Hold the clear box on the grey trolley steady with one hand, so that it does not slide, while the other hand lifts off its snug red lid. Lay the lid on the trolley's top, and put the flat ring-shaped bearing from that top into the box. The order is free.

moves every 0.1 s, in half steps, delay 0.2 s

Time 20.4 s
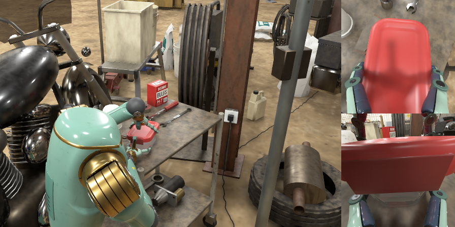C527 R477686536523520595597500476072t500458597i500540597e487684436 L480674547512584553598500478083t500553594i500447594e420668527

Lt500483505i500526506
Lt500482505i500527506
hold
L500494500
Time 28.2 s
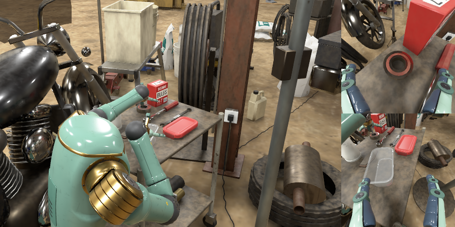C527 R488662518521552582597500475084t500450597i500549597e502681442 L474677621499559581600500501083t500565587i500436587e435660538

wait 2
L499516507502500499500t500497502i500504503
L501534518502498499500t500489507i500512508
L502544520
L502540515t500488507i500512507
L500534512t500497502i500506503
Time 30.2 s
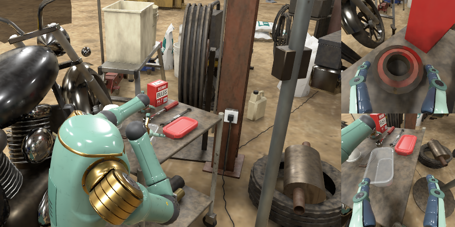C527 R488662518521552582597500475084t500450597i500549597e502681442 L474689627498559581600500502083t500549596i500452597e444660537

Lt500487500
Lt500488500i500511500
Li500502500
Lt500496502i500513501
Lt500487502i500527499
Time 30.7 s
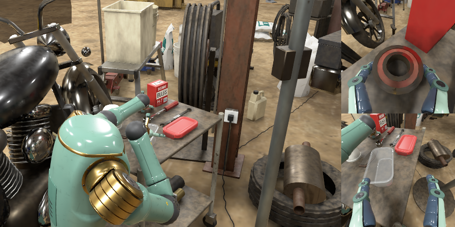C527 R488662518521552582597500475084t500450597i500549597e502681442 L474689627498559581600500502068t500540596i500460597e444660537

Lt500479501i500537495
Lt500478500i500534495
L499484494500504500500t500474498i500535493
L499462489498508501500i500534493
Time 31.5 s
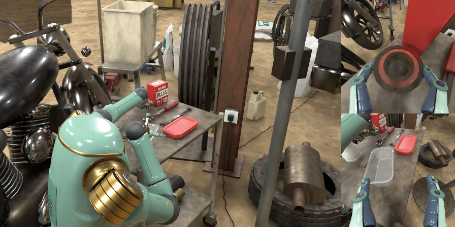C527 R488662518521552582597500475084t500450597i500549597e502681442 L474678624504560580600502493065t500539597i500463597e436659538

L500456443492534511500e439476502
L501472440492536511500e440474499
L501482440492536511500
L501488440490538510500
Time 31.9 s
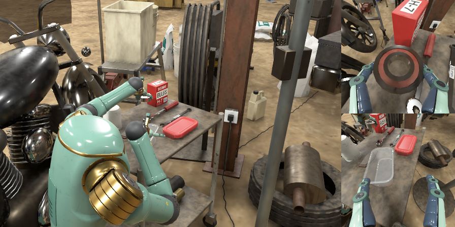C527 R488662518521552582597500475084t500450597i500549597e502681442 L475668613518565574595508470065t500539597i500464597e422654538

L500492438490538510500
L502494437491538509500
L503494439492538511500
L501496440492536511500
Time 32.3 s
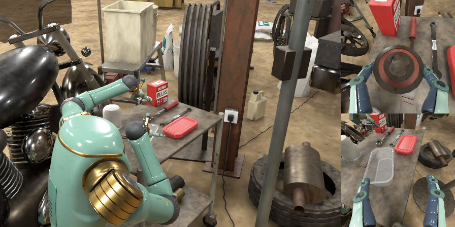C527 R488662518521552582597500475084t500450597i500549597e502681442 L476667600531572562582512444065t500539597i500464597e412648537

L498494439491536509500
L500494438490538510500
L501494440491538512500
L502494442492536511500
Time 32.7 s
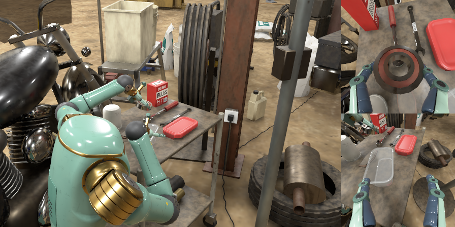C527 R488662518521552582597500475084t500450597i500549597e502681442 L477667587541578547563514423065t500539597i500464597e409653534

L502496442492536511500
L503496439492538511500
L503496439490538510500
L504494441490536510500
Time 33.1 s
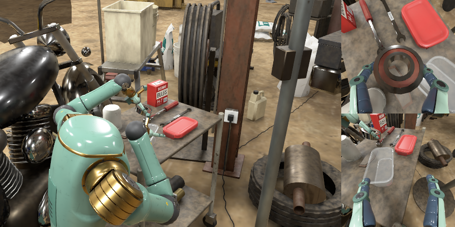C527 R488662518521552582597500475084t500450597i500549597e502681442 L478666575545584531538513409065t500539597i500464597e408655533

L502494442492536511500
L501494440492538511500
L502496442491536509500
L504494445491534509500
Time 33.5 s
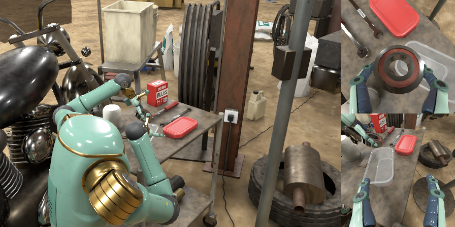C527 R488662518521552582597500475084t500450597i500549597e502681442 L478666562544589513511509401065t500539597i500464597e408655533

L503494448492532511500
L502496453493528508500
L501496461494524506500
L500496468494520506500
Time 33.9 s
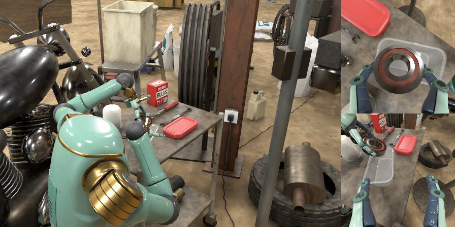C527 R488662518521552582597500475084t500450597i500549597e502681442 L479666551539592498487503401065t500539597i500464597e408652534

L501496477496514505500
hold
hold
hold
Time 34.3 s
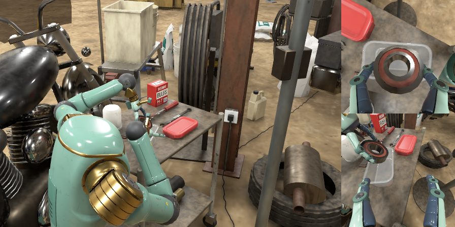C527 R488662518521552582597500475084t500450597i500549597e502681442 L479666547535593491477500403065t500539597i500464597e409651534

hold
hold
L499496498
hold
L499496498
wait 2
L501514497503500501500
L502532499e495506496
L500540500e494508494
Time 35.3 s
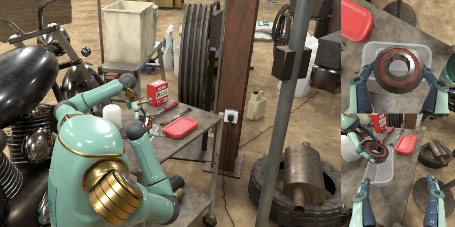C527 R488662518521552582597500475084t500450597i500549597e502681442 L480666547535593492477500403065t500539597i500464597e408651534

L499544498
L499542498500502500500
L499536498
L499532498
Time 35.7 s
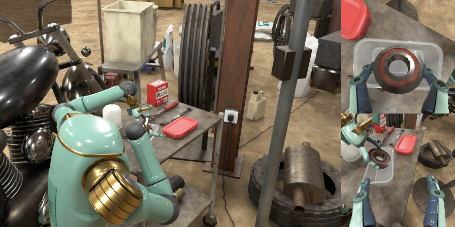C527 R488662518521552582597500475084t500450597i500549597e502681441 L480676547535593492477501403065t500539597i500464597e407654533

L498526497
L498520497
L499512498
L499506498
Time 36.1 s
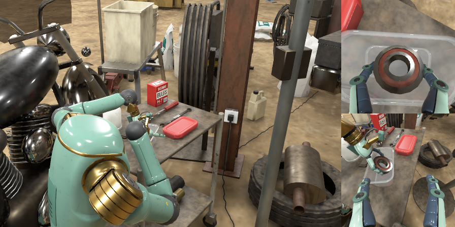C527 R488662518521552582597500475084t500450597i500549597e502681441 L480683547535593492476500403065t500539597i500464597e406657531

hold
hold
L499496498500500500500
Lt500474499
hold
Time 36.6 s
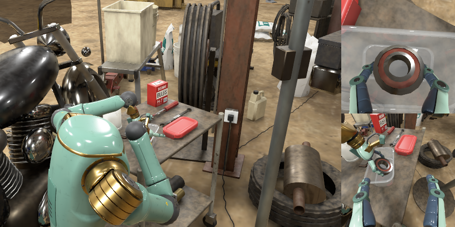C527 R488662518521552582597500475084t500450597i500549597e502681441 L480684547535593492476501403065t500540596i500464597e406657531

hold
L499496498
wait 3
Lt500476499i500532494
L498498497t500488501i500516500
Lt500501500i500499500
Lt500502500i500498500
Lt500504500i500496501
Lt500509499i500490500
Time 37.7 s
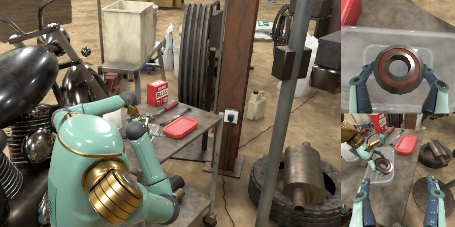C527 R488662518521552582597500475084t500450597i500549597e502681441 L480684547535593492476501403068t500541596i500462597e406657531

Lt500507500
Lt500504500
hold
Lt500499500
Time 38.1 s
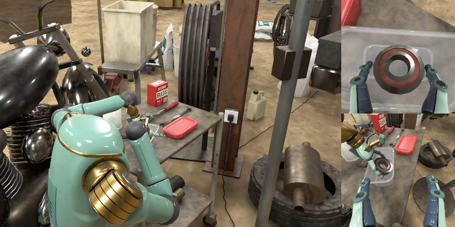C527 R488662518521552582597500475084t500450597i500549597e502681441 L480684547535593492476501403083t500550596i500452597e406657531

hold
L496488497
L493474499501500502500
L488454500
L482434501
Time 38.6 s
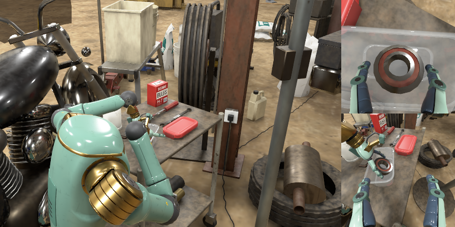C527 R488662518521552582597500475084t500450597i500549597e502681441 L480682547535593492476501403083t500549596i500452597e406656531

L480430502499494494500
L482442501497488483500
L482454501496484477500
L482462501496482477500
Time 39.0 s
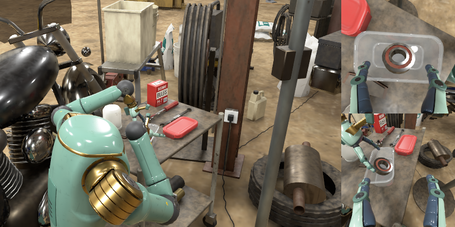C527 R488662518521552582597500475084t500450597i500549597e502681441 L477670548538592493479501402083t500549596i500452597e406657531

L482468501497484479500
L484470500498486480500
L486474499498488485500
L488478500498490488500
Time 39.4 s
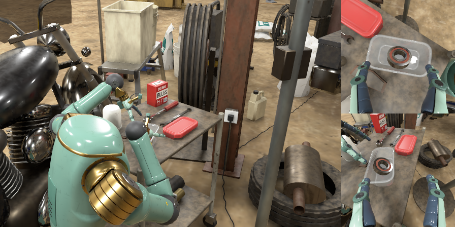C527 R488662518521552582597500475084t500450597i500549597e502681441 L473662549553585496491501400083t500549596i500452597e405664527

L493486499500494491500
hold
hold
hold
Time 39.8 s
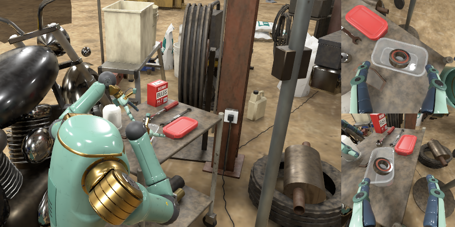C527 R488662518521552582597500475084t500450597i500549597e502681441 L471659549560580499497501400083t500549596i500452597e405666526

hold
hold
hold
hold
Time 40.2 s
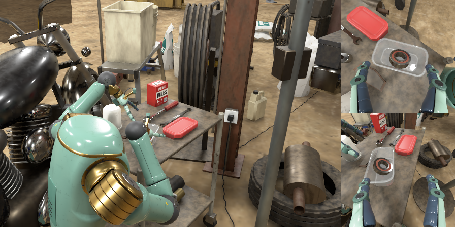C527 R488662518521552582597500475084t500450597i500549597e502681441 L472659549560580499497501400083t500549596i500452597e405666526

hold
hold
hold
hold
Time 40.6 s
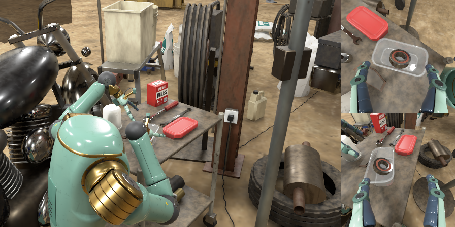C527 R488662518521552582597500475084t500450597i500549597e502681441 L472659549560580499497501400083t500549596i500452597e405666526

done
